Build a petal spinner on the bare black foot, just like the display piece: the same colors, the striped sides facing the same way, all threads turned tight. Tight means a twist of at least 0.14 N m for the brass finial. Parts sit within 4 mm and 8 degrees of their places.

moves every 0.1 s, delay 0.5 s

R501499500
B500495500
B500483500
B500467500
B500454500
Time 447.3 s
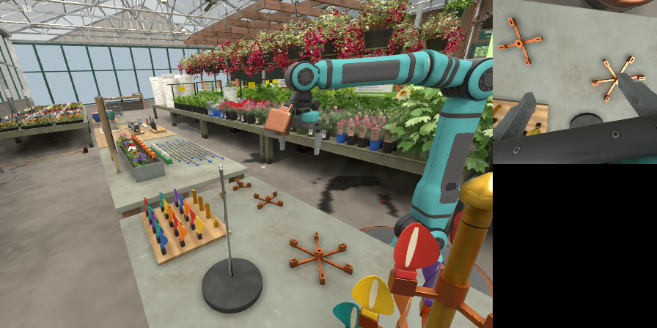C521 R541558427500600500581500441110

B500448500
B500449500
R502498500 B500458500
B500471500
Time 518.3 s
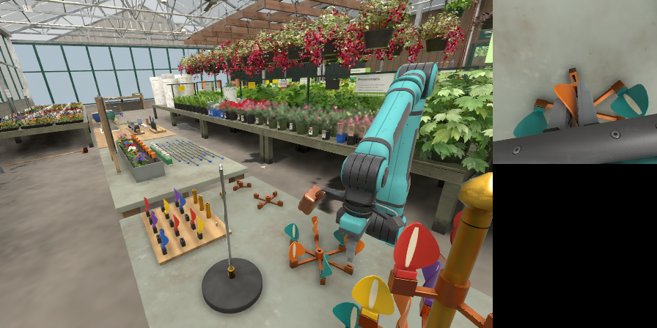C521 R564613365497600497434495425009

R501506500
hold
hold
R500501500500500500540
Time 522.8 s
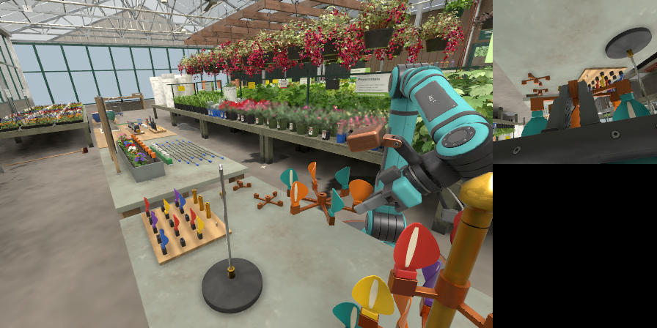C521 R563573364440570539445500416011

R466457495500493502500
R461461494500493502500
R457467494500493502500
R453472494501494502500
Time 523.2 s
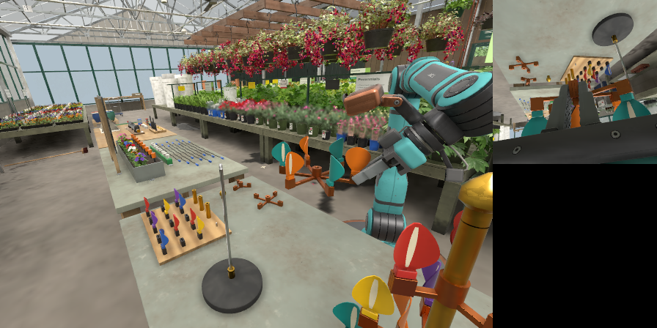C521 R558553363437570534453500412011

R451477494500494502500
R449480493500494502500
R449484493500495502500
R448488493500497502500
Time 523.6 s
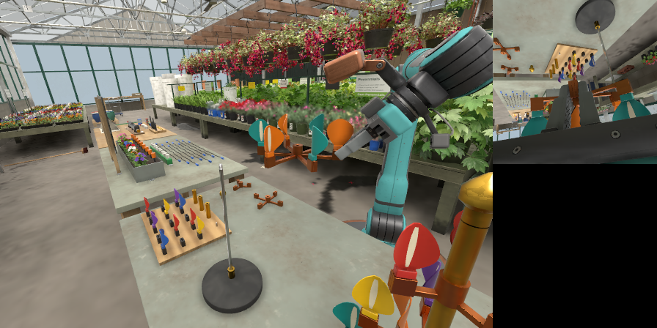C521 R545538360434570527462500408011

R452494494500498501500
R459501495
R470508497500499502500
R482515498
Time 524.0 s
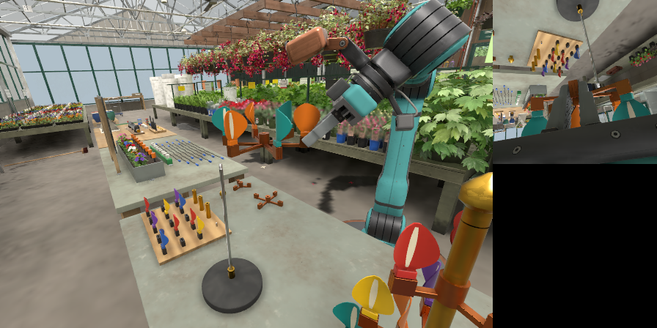C521 R526530356432570522470500405011

R492513500
R498507500
hold
R502499500501500501500
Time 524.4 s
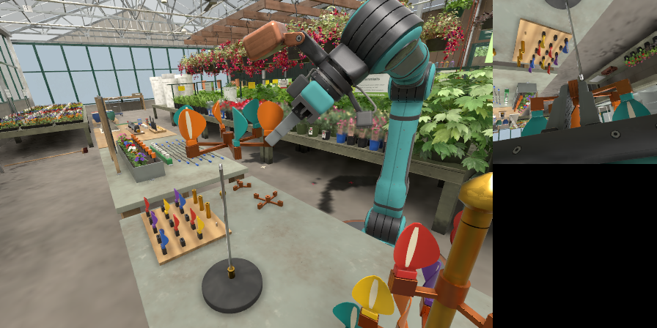C521 R508529353432570520472500404011

hold
hold
R501504501
R501510501
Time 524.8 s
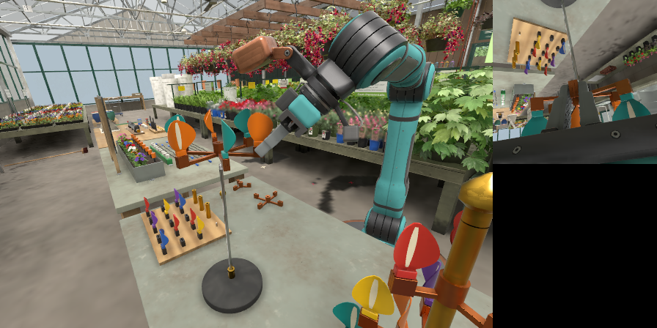C521 R505533353431570519473500404011

R501513501
R501511500
R501511500
R501510500
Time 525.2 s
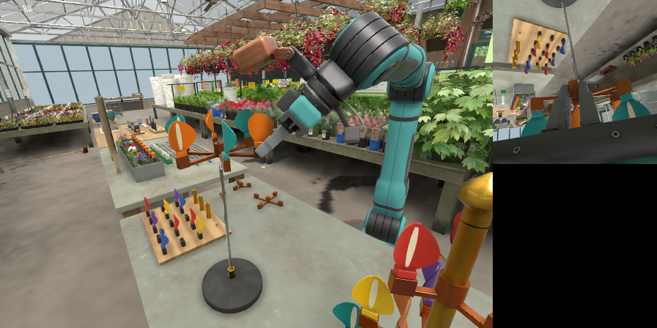C521 R505533353431569520473500404011

hold
R502502500
hold
hold
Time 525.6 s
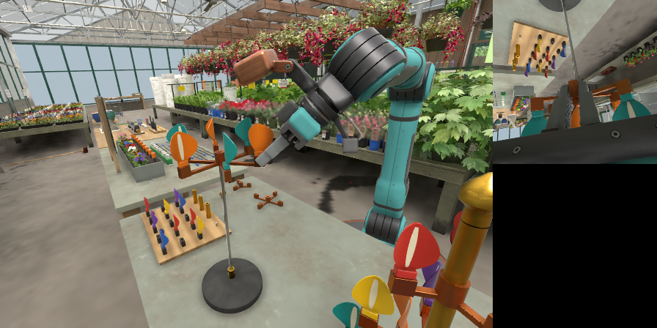C521 R505539353431569520472500404011

hold
R502507500
R502519500
R501533500
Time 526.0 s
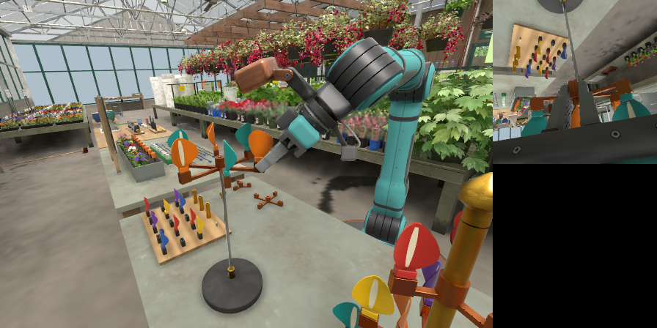C521 R505541353431569520472500404011

R502541500
R502545500
R502546500
R502546500
R501546499
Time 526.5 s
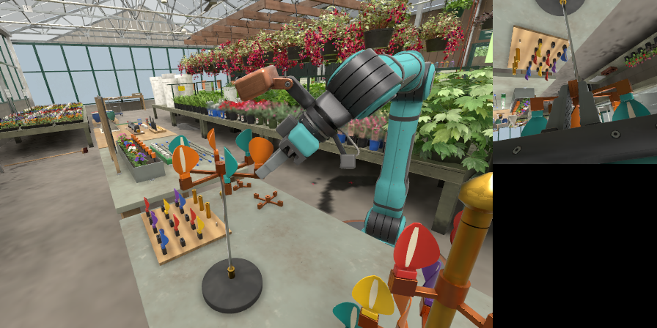C521 R505546353431569520472500404011

R501547499
R502547500
R502547500
R501546500
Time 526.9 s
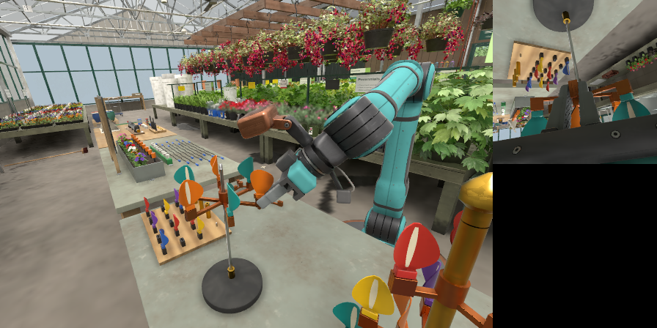C521 R505564353431569520472500404011

R501546500
R501545500
R501539500
R501532500
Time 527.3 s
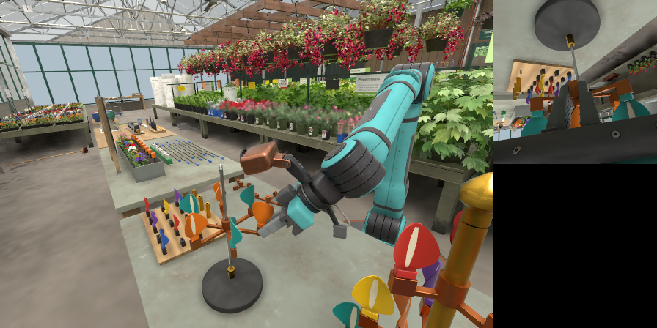C521 R505583353431569520472500404011

R502524500
R501516500
R501508500
hold
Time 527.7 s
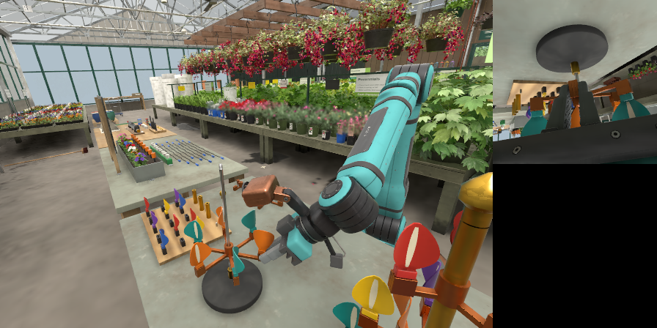C521 R505601353431569520472500404011

hold
hold
R501498500500500500532
hold
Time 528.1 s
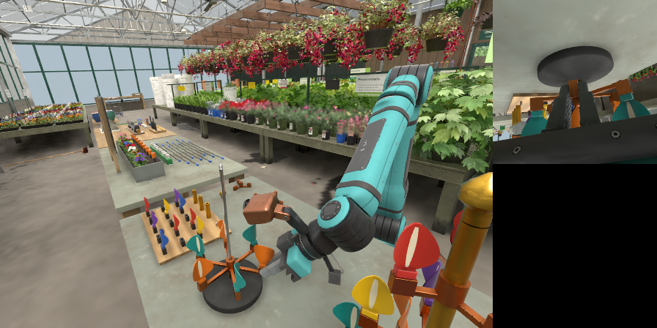C521 R505610353431569520472500404011

hold
hold
R502497500
R508491498
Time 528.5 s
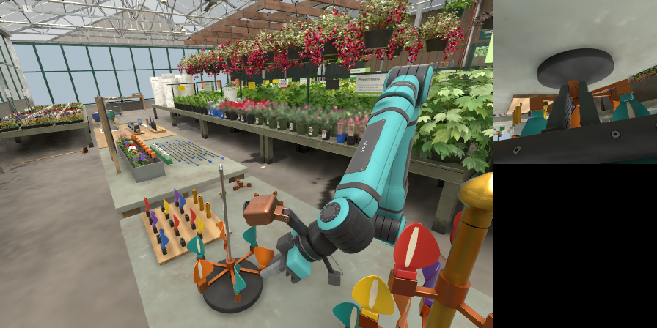C521 R505611353431569520472500404012

R515483496
R522472494
R525463493499500499500
R522452494498502496500
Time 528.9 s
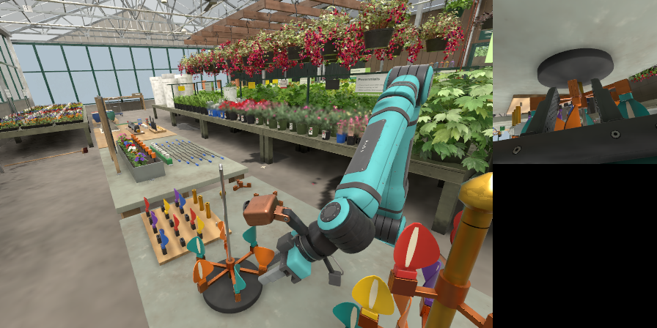C521 R505611353431569520472500404043

R514445498497505493491
R504448506496508490500
R495458515495509488500
R485473531493513484500
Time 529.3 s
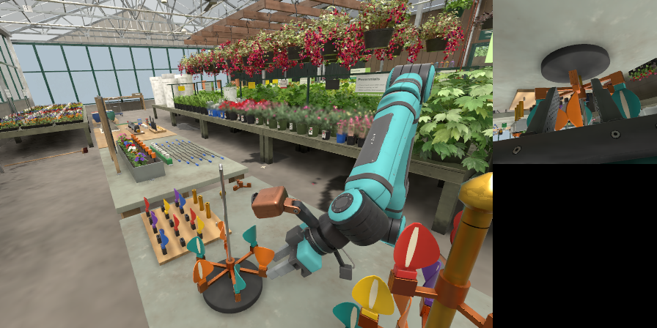C521 R511603351431569520472500404043

R476487545490516479500
R471500553486519476500
R470507555483520476500
R470512554482521477500
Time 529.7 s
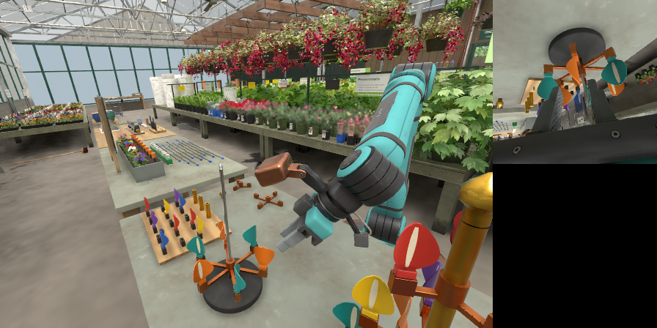C521 R515585351440577522465500406034

R470515553481521478500
R470516552479520479500
R470515551477520481500
R469514550476520483500
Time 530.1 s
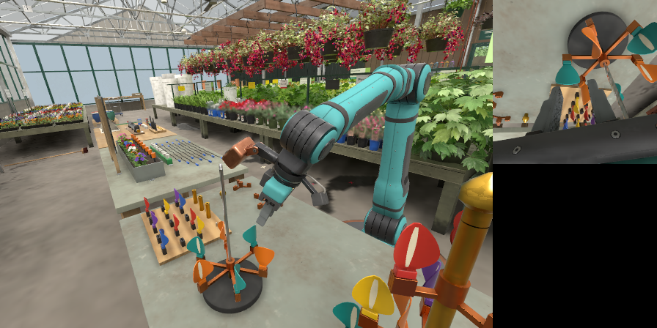C521 R505581367468593520446499416034

R468513549476521484500
R467514549475520486500
R466513549474520488500
R465512550476517491500
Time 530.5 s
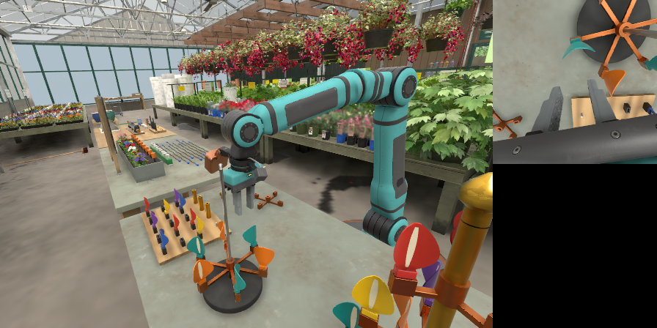C521 R493587387501600498425500433034

R464512551480515494500
R465512551485511496500
R467512549490507498500
R473510540495504499500
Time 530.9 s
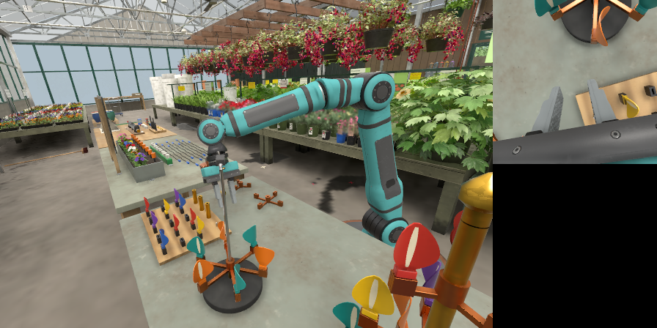C521 R479593405518591464410500456034

R482508529
R491503516
hold
hold
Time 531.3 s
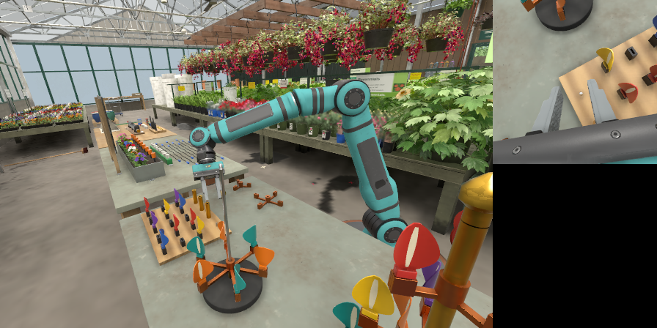C521 R464598424517577439404500473034

hold
hold
hold
hold
